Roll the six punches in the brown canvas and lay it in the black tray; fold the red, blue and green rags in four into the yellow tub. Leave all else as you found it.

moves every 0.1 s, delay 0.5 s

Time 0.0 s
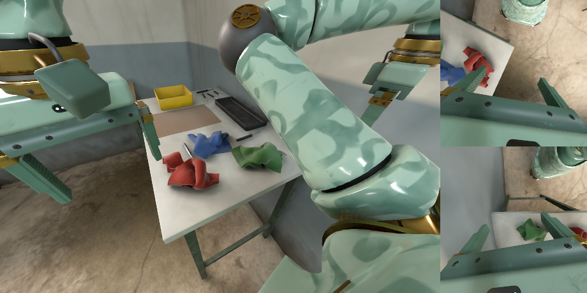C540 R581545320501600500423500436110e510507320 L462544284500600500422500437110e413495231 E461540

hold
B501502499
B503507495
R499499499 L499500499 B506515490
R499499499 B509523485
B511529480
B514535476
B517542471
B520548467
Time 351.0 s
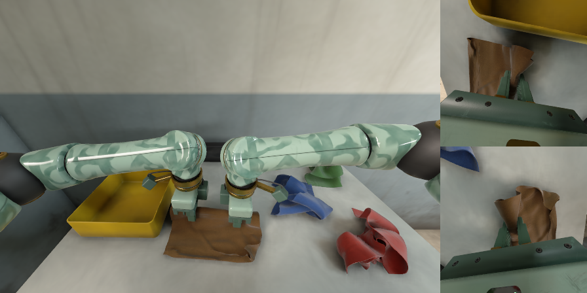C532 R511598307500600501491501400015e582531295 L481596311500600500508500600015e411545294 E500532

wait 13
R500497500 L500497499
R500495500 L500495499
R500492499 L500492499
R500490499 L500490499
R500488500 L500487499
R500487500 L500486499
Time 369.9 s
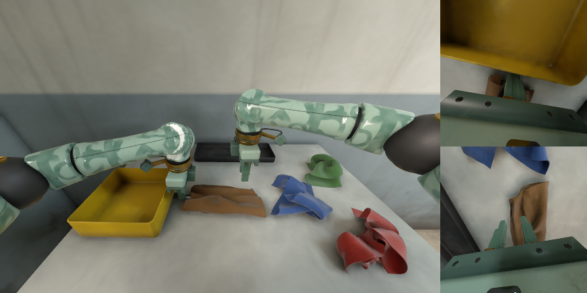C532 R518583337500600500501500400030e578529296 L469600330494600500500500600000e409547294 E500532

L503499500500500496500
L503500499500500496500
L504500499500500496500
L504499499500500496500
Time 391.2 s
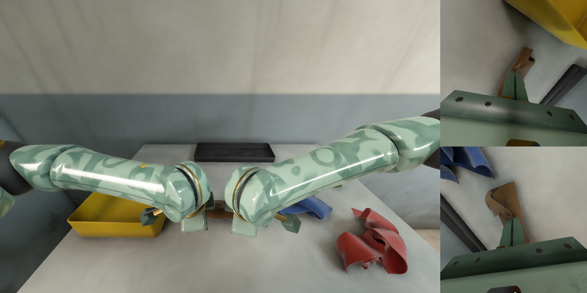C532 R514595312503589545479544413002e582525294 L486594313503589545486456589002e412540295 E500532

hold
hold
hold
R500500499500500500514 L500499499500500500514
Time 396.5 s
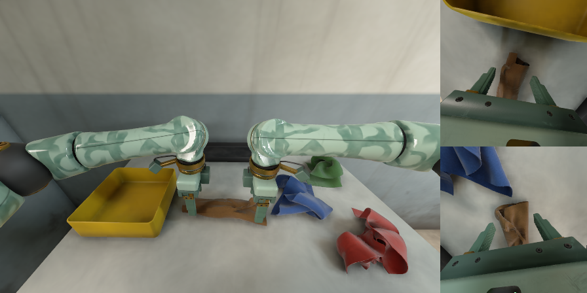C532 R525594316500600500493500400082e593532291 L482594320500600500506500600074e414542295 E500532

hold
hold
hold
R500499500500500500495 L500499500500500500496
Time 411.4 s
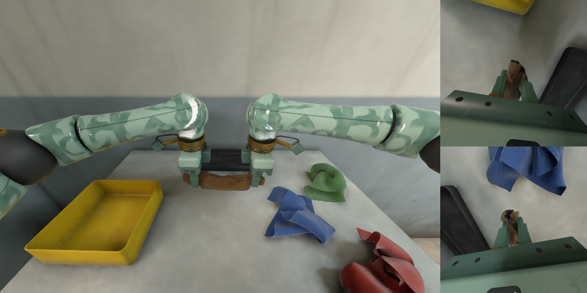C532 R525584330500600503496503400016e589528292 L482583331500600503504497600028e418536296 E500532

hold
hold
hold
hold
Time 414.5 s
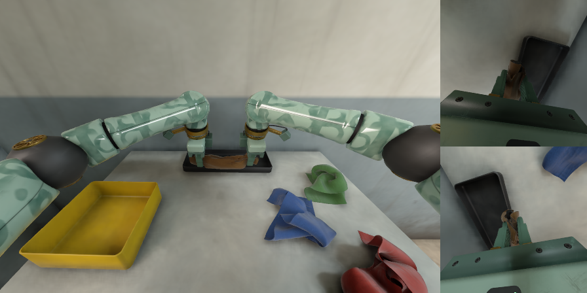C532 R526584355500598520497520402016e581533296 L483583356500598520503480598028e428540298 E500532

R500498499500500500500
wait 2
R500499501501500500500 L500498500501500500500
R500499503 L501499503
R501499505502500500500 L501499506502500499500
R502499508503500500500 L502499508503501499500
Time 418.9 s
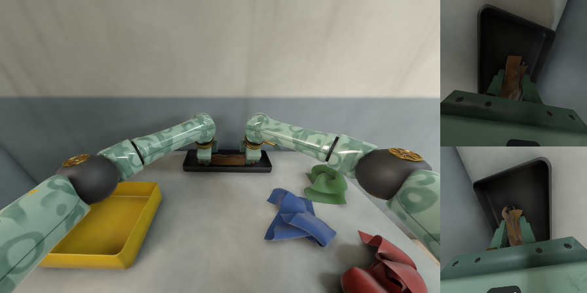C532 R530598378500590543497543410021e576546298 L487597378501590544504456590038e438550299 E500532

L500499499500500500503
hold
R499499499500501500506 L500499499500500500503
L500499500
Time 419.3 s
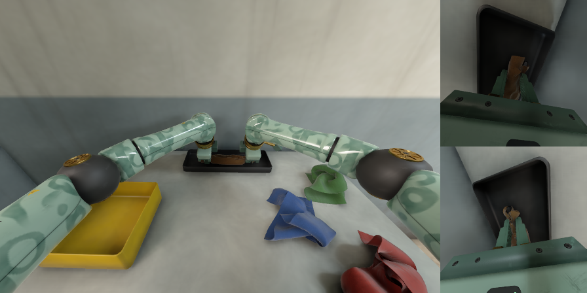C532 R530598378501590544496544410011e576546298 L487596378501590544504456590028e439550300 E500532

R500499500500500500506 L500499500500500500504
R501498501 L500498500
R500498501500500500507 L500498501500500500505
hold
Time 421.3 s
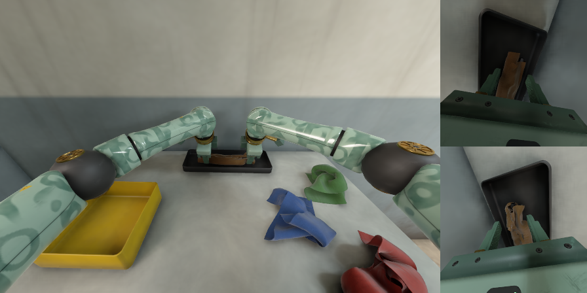C532 R530592376500590543496543410055e577542298 L487591377501590544504456590055e437547300 E500532

R500491495 L500491495
L500493496
R499497498
hold
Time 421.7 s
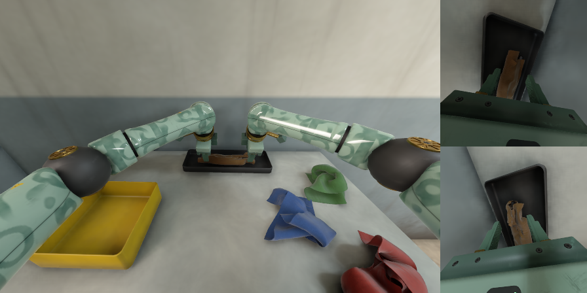C532 R530588375500590543496543410055e579540297 L487586375501590544504456590055e435545299 E500532

hold
hold
hold
R502497497499500500496 L498497496498500500496
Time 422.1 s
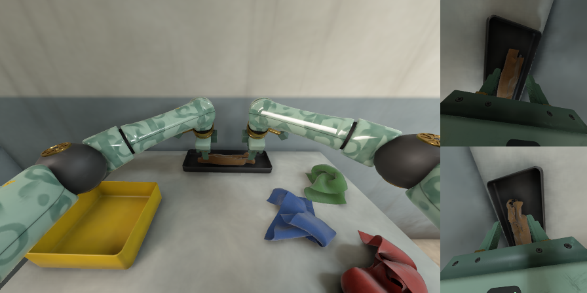C532 R530584373501590543496543410055e580538297 L487583373501590544504456590055e434544300 E500532

R504494493497499500487 L495494492496499500487
R507489487495499500500 L491490487495499500500
R509486482493499500492 L488488482493499500492
R510483480492499499500 L485486480491498499500
R510484481492498499496 L486486481491498499496
R508488485494498500500 L489489485493499500500
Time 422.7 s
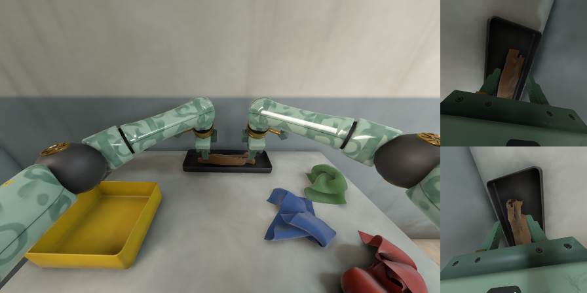C532 R530584372500590543496543410051e580537297 L486583373501590543504457590051e434543299 E500532

R505492489495499500500 L493492490495499500500
R503496494 L497496494
hold
hold
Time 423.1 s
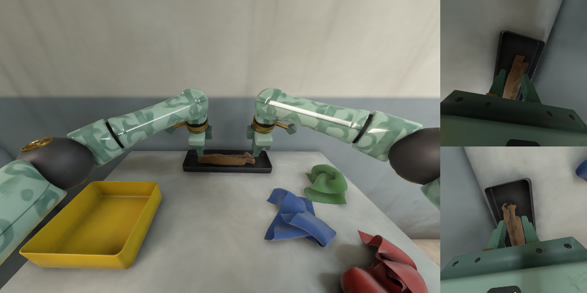C532 R533579366500594534498534406034e583534295 L481578366500594534502466594034e429540299 E500532

hold
hold
hold
L500500500
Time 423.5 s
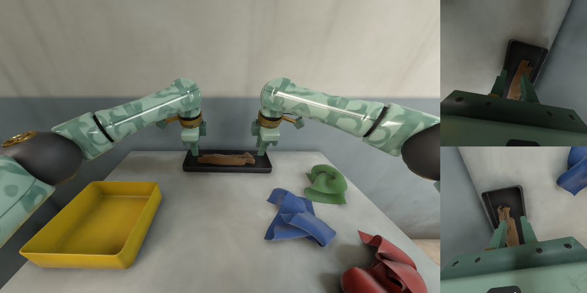C532 R536575362500596528500528404030e586531294 L478575362500596527500473596030e426537298 E500532

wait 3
B496498500
B486493500
L501498498 B472486500
B461480501
B455474504
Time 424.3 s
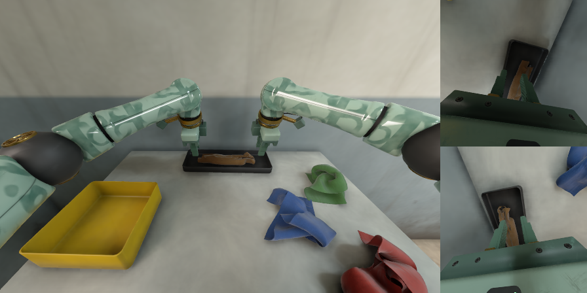C532 R536575361500596528500528404030e586531294 L478575362500596527500473596030e426537298 E500532

B455472506
B461479500
B473487498
B488496498
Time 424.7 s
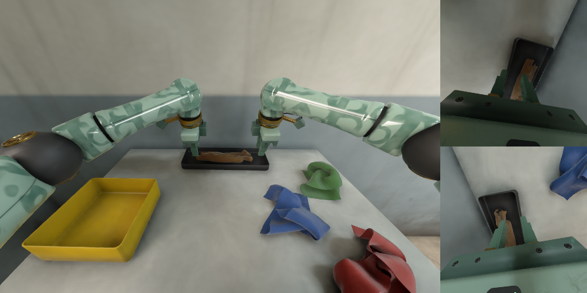C532 R536575361500596527500527404030e586531293 L478575361500596527500473596030e427537297 E500532

hold
hold
hold
hold
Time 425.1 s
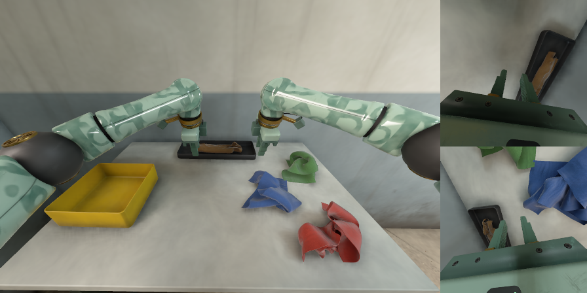C532 R536575362500596528500528404030e585531294 L478575362500596527500473596030e426538299 E500532

hold
hold
hold
hold
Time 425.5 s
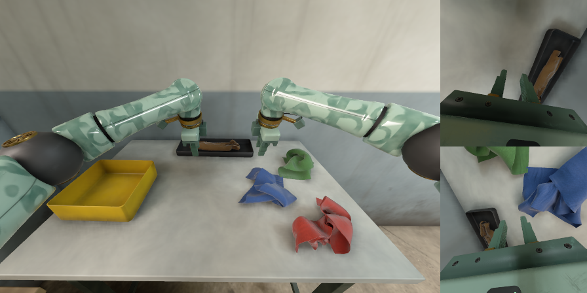C532 R536575361500596527500527404030e586531293 L478575362500596527500473596030e427537298 E500532

R503498495500502500500 L499499496
R506498491499504501500 L497498494499500500500
R510496485497507501500 L495497489497500500500
R514494479496510501500 L494496485496500500500
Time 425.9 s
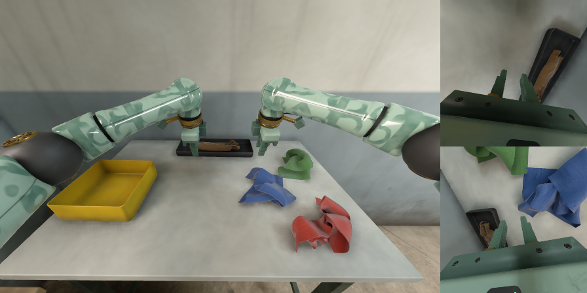C532 R536575361500596528500528404030e586531294 L478575362500596527500473596030e427537298 E500532

R517493474496512502500 L492496481496500500500
R520493471495514502500 L492495479495500500500
R521492470494515502500 L491495478494500500500
R521492470494515502500 L491496478494500500500
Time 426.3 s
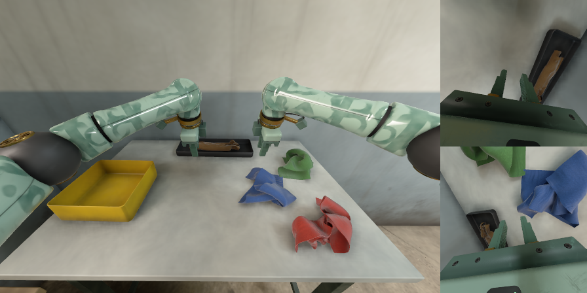C532 R537575360500596527497527404030e588531293 L478575361500596527500473596030e425537298 E500532

R520492469494515503500 L491496478494500500500
R521492469494515502500 L491495478494500500500
R520492470494515502500 L491495478494500500500
R520492470494515502500 L491495478494500500500
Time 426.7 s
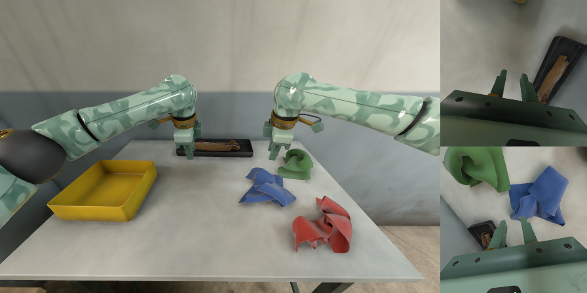C532 R544572350502598522480522404030e596527289 L475573353500598521500479598030e420535297 E500532

R520492469494515502500 L491495478495500500500
R520492470494514502500 L491495478495500500500
R518493472495513502500 L492496480495500501500
R515494476496512502500 L493496483495500501500
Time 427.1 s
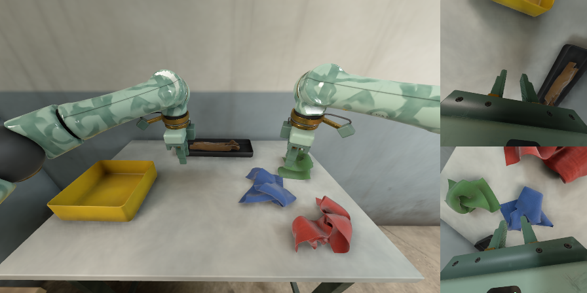C532 R553569337502599514459513410030e605522281 L471572344500599513500487599030e414533294 E500532

R511495483496509501500 L495497488496500500500
R507497489497505500500 L496498492
R503498494498503500500
R502499497499501500500 L499499498499500500500
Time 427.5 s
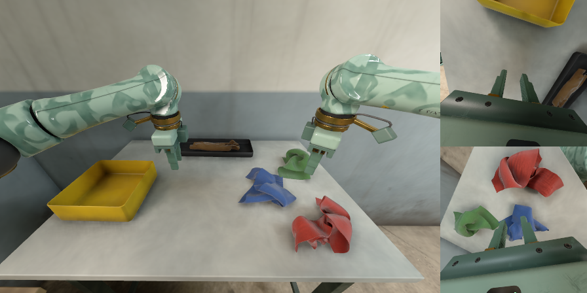C532 R562566324501600505440505420030e614519272 L467570335501600506500494600030e408530292 E500532

hold
hold
R500500500500498500500
R501501501500497500500
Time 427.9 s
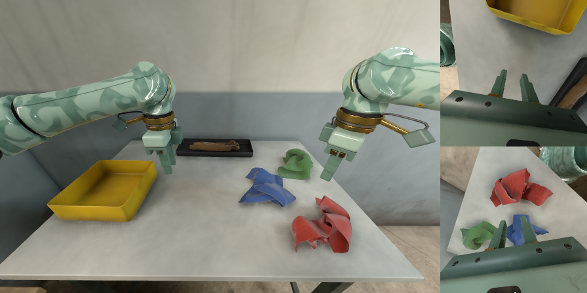C532 R566564317500600501430501429030e618518266 L465569330500600501500499600030e405528290 E500532

R503503502500494500500
R504504503500492500500
R504504504499490500500
R504504504499488500500
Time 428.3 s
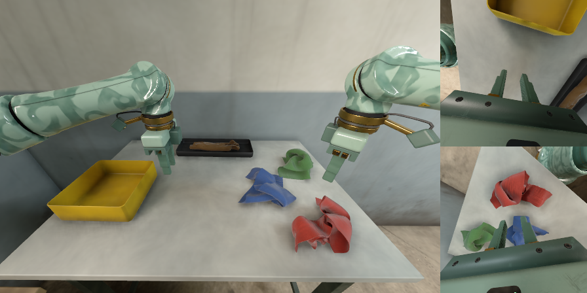C532 R567564316500600500429500429030e618518266 L464569329500600500500500600030e405528290 E500532

R504505504499488500500
R505506505500488500500
R505506505500488500500
R505505504499488500503
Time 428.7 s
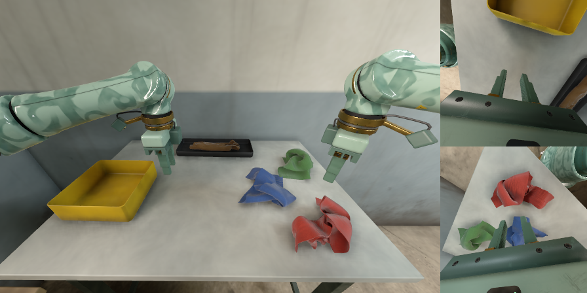C532 R568565317500600500435500424030e619519266 L464569329500600500500500600030e405528290 E500532

R505505504499488500500
R505505505500488500500
R505506504500488500500
R505505504499488500500
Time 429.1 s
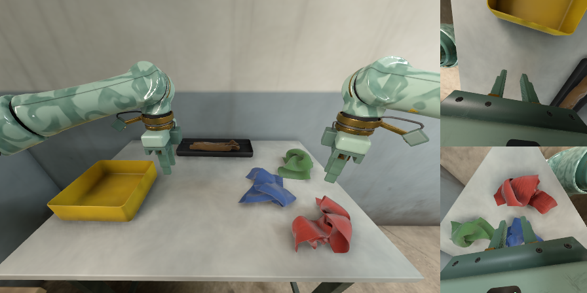C532 R570568320500600498450498414030e619522268 L464569329500600500501500600030e405528290 E500532

R505505504499488500500
R505505504499488500500
R505505504499488500500
R504505505500488500500
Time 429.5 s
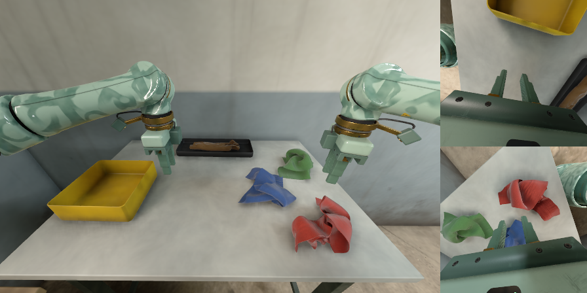C532 R572570322500600497466497406033e619525269 L464569329500600500501500600030e405528290 E500532

R505506505500488500500
R505505504500488500500
R505505504499488500500
R505506504499488500503
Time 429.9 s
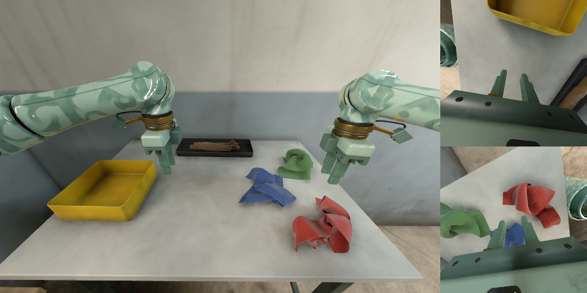C532 R574573324500600495484496401033e619528270 L464569329500600500500500600030e405528290 E500532

R505506505499488500500
R505506505500489500500
R504510503500491500500
R503515501500493500500
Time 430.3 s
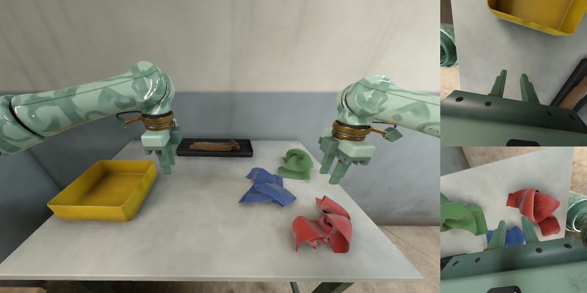C532 R576575326501600495502495400033e619530271 L464569329500600500501500600030e405528290 E500532

R502521500500495500500
R501526498500497500500
R500527497
R500525497
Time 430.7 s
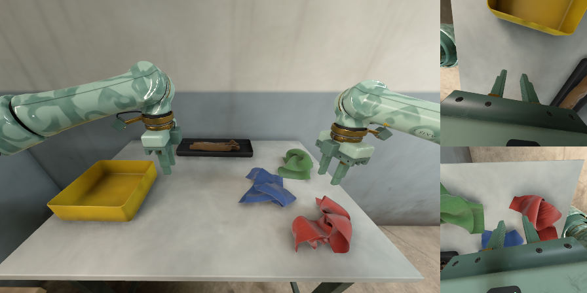C532 R579578328502600494520493402036e618533272 L464569329500600500500500600030e405528290 E500532

R500518498
R500512498
hold
R500501499
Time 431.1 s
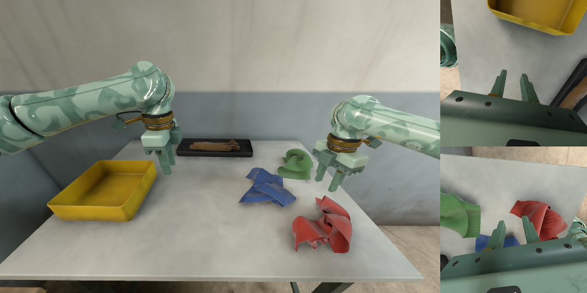C532 R580587329502600493528493404036e619539272 L464569329500600500501500600030e405528290 E500532

hold
hold
R500503500
R500507500
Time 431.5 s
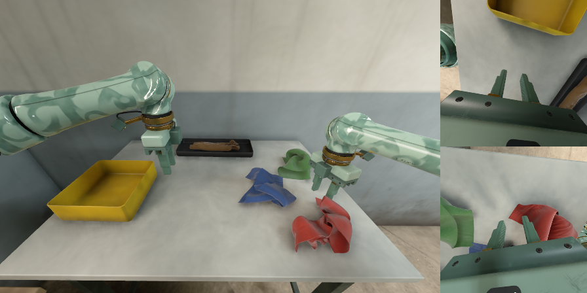C532 R580596328502600493528493404036e620543272 L464569329500600500500500600030e405528290 E500532

R501509500
R501508500500499500500
hold
R500501499
hold
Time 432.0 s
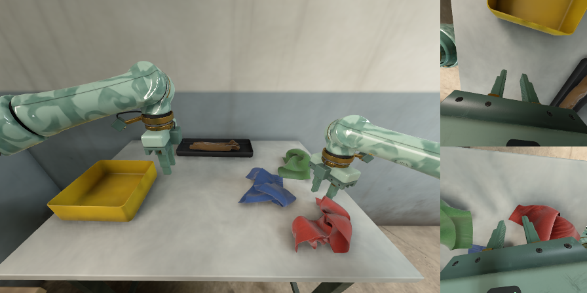C532 R580597328502600493528493404036e620543272 L464569329500600500500500600030e405528290 E500532

hold
hold
hold
hold
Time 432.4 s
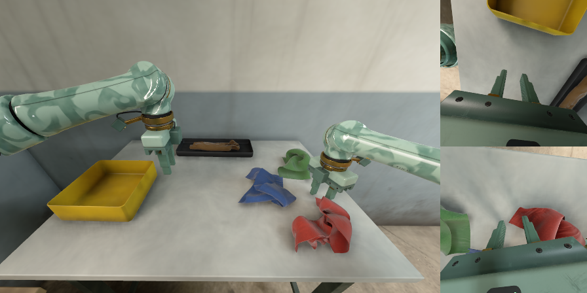C532 R580600328502600493529493404036e620545272 L464569329500600500500500600030e405528290 E500532

R500500499
R500501499
R500502500
R500502500
hold
R500501498500500500496
R500502498
R500502497500500500496
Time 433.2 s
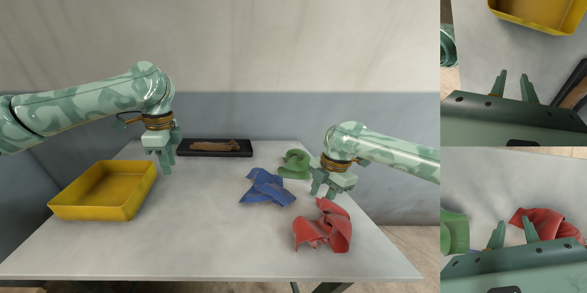C532 R580601328502600493529493404036e620545272 L464569329500600500501500600030e405528290 E500532

R501502496
R501502496500500500494
R501501496
R501501496499500500496
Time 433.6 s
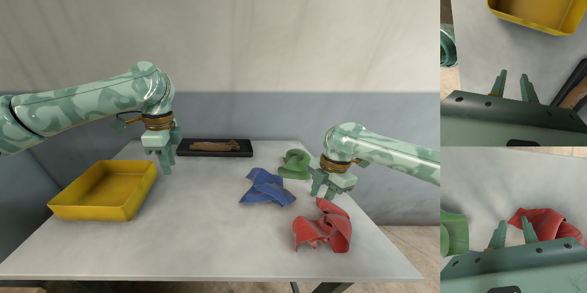C532 R580601328502600493529493404032e620546272 L464569329500600500500500600030e405528290 E500532

R501501496
R501501496499500500496
R501502496
R501501497500500500496
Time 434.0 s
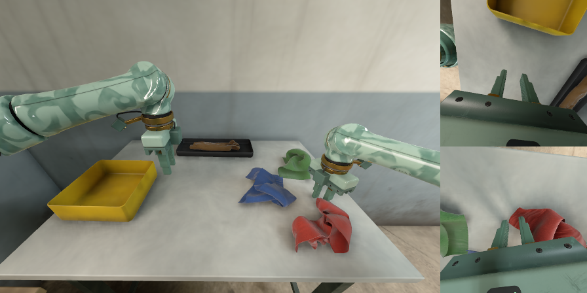C532 R580601327502600494529494404023e621546271 L464569329500600500500500600030e405528290 E500532

R501501496
R501501497500500500497
R501501497
R501502497500500500495
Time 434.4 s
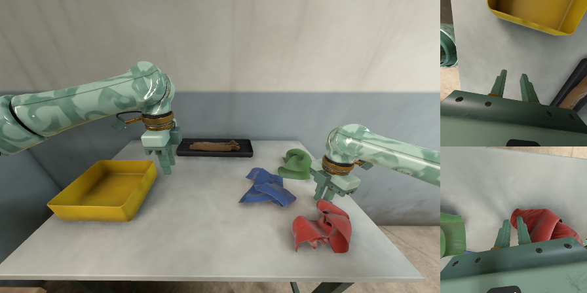C532 R581601326502600493529493404015e621546270 L464569329500600500500500600030e405528290 E500532

R501501497
hold
hold
hold
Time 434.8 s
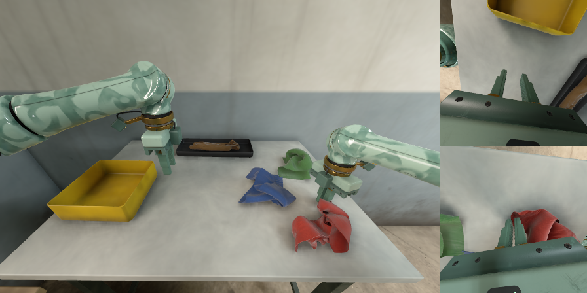C532 R581601325502600494529493404006e622546269 L464569329500600500500500600030e405528290 E500532

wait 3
R500495499501501500500
R499489499502501501500
R498480499503502502500
R497471499504503502500
R495464499505503503500
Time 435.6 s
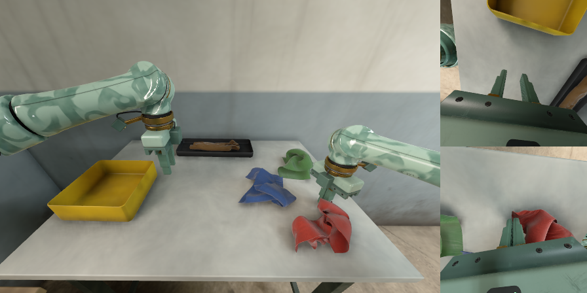C532 R581601324502600494529493404002e623546269 L464569329500600500500500600030e405528290 E500532

R495459499506503504500
R494458498505503504500
R493458497505504505500
R491459496504503506500
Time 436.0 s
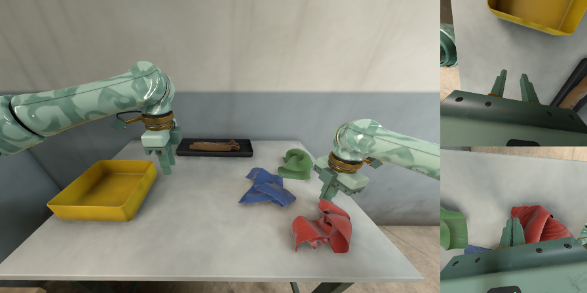C532 R581595324500600497527497404002e623544267 L464569329500600500501500600030e405528290 E500532

R489458495504503507500
R488459494503503508500
R487459493503502509500
R487459492503502509500
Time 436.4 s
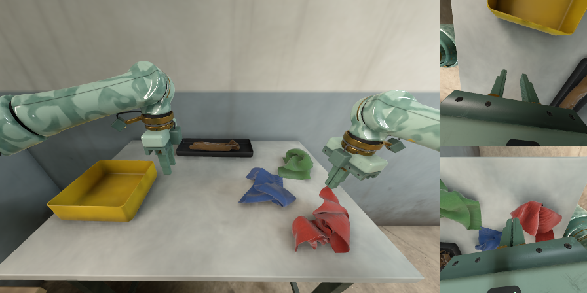C532 R578578324494600505522506403002e625538265 L464569329500600500500500600030e405528290 E500532

R487460492503502509500
R486460493503502509500
R484461493503502509500
R480462493502502509500
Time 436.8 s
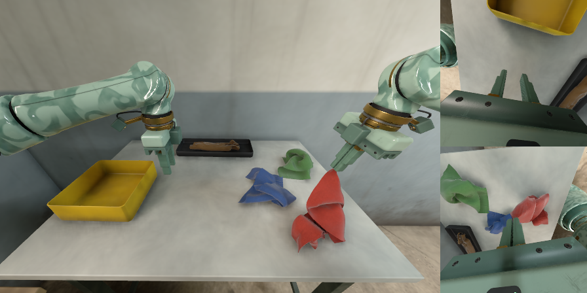C532 R573560321484598511516514402002e625532262 L464569329500600500500500600030e405528290 E500532

R478465493502501509500
R475469493502501509500
R471471493501501509500
R467472493501501509500
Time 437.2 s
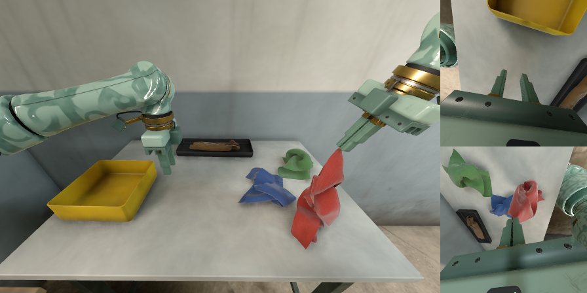C532 R568543318472595516511520403002e625526261 L464569329500600500501500600030e405528290 E500532

R464474494501501509500e490486505
R463475494501501510500e489488507
R463476494501500509500e487489509
R463480495501500508500
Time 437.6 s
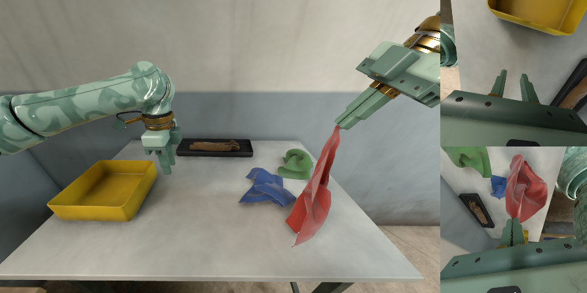C532 R558529316460590520506524403002e622521262 L464569329500600500500500600030e405528290 E500532

R461483496500500506500
R460487497500500504500
R460491498
R463494499
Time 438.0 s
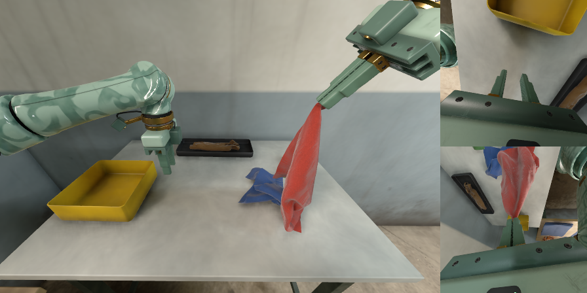C532 R542518313449583521502525403002e617515265 L464569329500600500500500600030e405528290 E500532

R468496500
R476497500
R485497499
R493498499
